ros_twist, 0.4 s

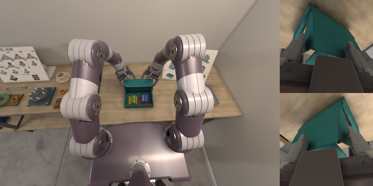R 476 -98 1049, 2 26 -97, -44 -87 -24, 93. L 482 54 1048, -1 -25 -97, 40 -89 23, 94. Base. Camera 10 -4 1680, 50 -3 -86, -6 -100 0

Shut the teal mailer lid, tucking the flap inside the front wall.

right_twist: {linear: {x: -0.093, y: 0.007, z: -0.074}, angular: {x: 0.00, y: 0.00, z: 0.00}}
right_gripper: {position: 0.093}
left_twist: {linear: {x: -0.094, y: -0.004, z: -0.071}, angular: {x: 0.00, y: 0.00, z: 0.00}}
left_gripper: {position: 0.094}
cmd_vel: {linear: {x: 0.000, y: 0.000}, angular: {z: 0.000}}
